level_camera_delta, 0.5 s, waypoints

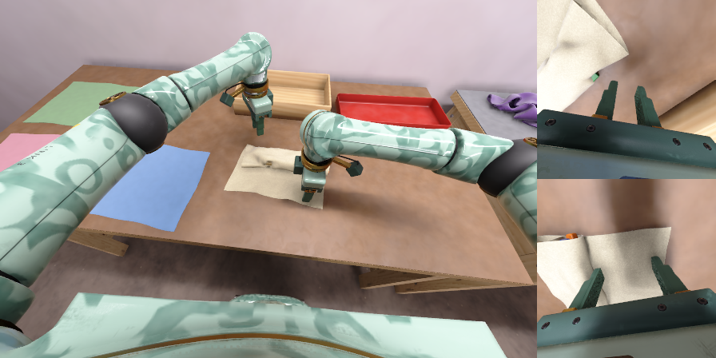R 107 463 276, 2 100 6, -13 7 -99, 72. L -33 425 463, 1 100 -2, -39 2 92, 27. Base. Camera 480, 0 84 54, 100 0 0

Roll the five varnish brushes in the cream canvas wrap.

R500504500501500500501 L497504489499460500500 B500500500
